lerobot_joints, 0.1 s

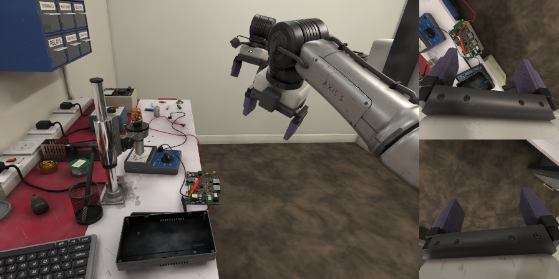R joints 84 67 -59 127 -86 97 20, 425 -292 238, 26 13 -96, 63 -77 6, 94. L joints 87 39 -66 110 103 -92 117, 474 111 240, -1 -36 -93, -70 67 -26, 94. Torso joints 181. Base. Camera 672 593 438, -13 -88 -45, -99 12 5
{"right_j1.pos": 84.1, "right_j2.pos": 66.7, "right_j3.pos": -59.3, "right_j4.pos": 127.1, "right_j5.pos": -85.9, "right_j6.pos": 97.3, "right_j7.pos": 20.3, "right_grip.pos": 100, "left_j1.pos": 87.2, "left_j2.pos": 39.2, "left_j3.pos": -65.9, "left_j4.pos": 109.6, "left_j5.pos": 103.0, "left_j6.pos": -91.6, "left_j7.pos": 116.7, "left_grip.pos": 100, "t1.pos": 181.0, "forward.pos": 0.0, "left.pos": 0.0, "turn_left.pos": 0.0}

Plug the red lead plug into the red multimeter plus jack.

{"right_j1.pos": 84.1, "right_j2.pos": 66.6, "right_j3.pos": -59.3, "right_j4.pos": 126.9, "right_j5.pos": -85.9, "right_j6.pos": 97.3, "right_j7.pos": 20.2, "right_grip.pos": 100, "left_j1.pos": 87.3, "left_j2.pos": 39.1, "left_j3.pos": -65.9, "left_j4.pos": 109.4, "left_j5.pos": 103.0, "left_j6.pos": -91.7, "left_j7.pos": 116.6, "left_grip.pos": 100, "t1.pos": 181.0, "forward.pos": 1.0, "left.pos": -54.9, "turn_left.pos": 0.0}
